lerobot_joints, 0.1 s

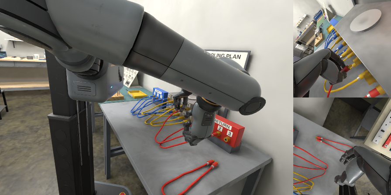R joints 91 93 -103 104 -52 72 -96, 452 -204 1053, -34 80 -50, 19 -46 -87, 48, tips 17 15 124, 26 79 125, 6 79 125, -13 40 66. L joints 76 61 -84 91 -90 105 -10, 479 222 945, 2 -12 -99, 58 -81 11, 9, tips 17 -35 122, 25 -61 124, 6 -59 124, -13 -42 57. Torso joints 686. Base. Camera 346 -657 1279, -10 95 -30, 99 13 8
{"right_j1.pos": 91.2, "right_j2.pos": 92.7, "right_j3.pos": -103.4, "right_j4.pos": 104.1, "right_j5.pos": -52.4, "right_j6.pos": 71.6, "right_j7.pos": -96.5, "right_grip.pos": 50, "right_thumb_x.pos": 16.6, "right_thumb_y.pos": 14.6, "right_thumb_z.pos": 123.7, "right_index_x.pos": 26.4, "right_index_y.pos": 78.6, "right_index_z.pos": 125.2, "right_middle_x.pos": 5.6, "right_middle_y.pos": 79.2, "right_middle_z.pos": 124.8, "right_ring_x.pos": -13.1, "right_ring_y.pos": 40.2, "right_ring_z.pos": 66.2, "left_j1.pos": 76.0, "left_j2.pos": 60.8, "left_j3.pos": -84.3, "left_j4.pos": 90.8, "left_j5.pos": -90.2, "left_j6.pos": 104.7, "left_j7.pos": -10.5, "left_grip.pos": 9, "left_thumb_x.pos": 16.6, "left_thumb_y.pos": -34.8, "left_thumb_z.pos": 122.0, "left_index_x.pos": 24.8, "left_index_y.pos": -61.1, "left_index_z.pos": 124.2, "left_middle_x.pos": 5.6, "left_middle_y.pos": -58.9, "left_middle_z.pos": 123.8, "left_ring_x.pos": -13.5, "left_ring_y.pos": -42.2, "left_ring_z.pos": 56.5, "t1.pos": 686.4, "forward.pos": 0.0, "left.pos": 0.0, "turn_left.pos": 0.0}

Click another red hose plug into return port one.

{"right_j1.pos": 91.3, "right_j2.pos": 92.7, "right_j3.pos": -103.4, "right_j4.pos": 104.1, "right_j5.pos": -52.4, "right_j6.pos": 71.6, "right_j7.pos": -96.5, "right_grip.pos": 50, "right_thumb_x.pos": 16.7, "right_thumb_y.pos": 14.9, "right_thumb_z.pos": 123.6, "right_index_x.pos": 26.1, "right_index_y.pos": 78.8, "right_index_z.pos": 125.2, "right_middle_x.pos": 5.6, "right_middle_y.pos": 79.5, "right_middle_z.pos": 124.8, "right_ring_x.pos": -13.4, "right_ring_y.pos": 40.9, "right_ring_z.pos": 65.6, "left_j1.pos": 76.2, "left_j2.pos": 60.7, "left_j3.pos": -84.4, "left_j4.pos": 89.4, "left_j5.pos": -90.6, "left_j6.pos": 104.8, "left_j7.pos": -12.2, "left_grip.pos": 0, "left_thumb_x.pos": 20.9, "left_thumb_y.pos": -63.3, "left_thumb_z.pos": 108.9, "left_index_x.pos": 23.8, "left_index_y.pos": -43.8, "left_index_z.pos": 117.4, "left_middle_x.pos": 5.6, "left_middle_y.pos": -44.4, "left_middle_z.pos": 116.4, "left_ring_x.pos": -13.4, "left_ring_y.pos": -42.2, "left_ring_z.pos": 56.4, "t1.pos": 686.4, "forward.pos": -0.1, "left.pos": 0.0, "turn_left.pos": 0.0}
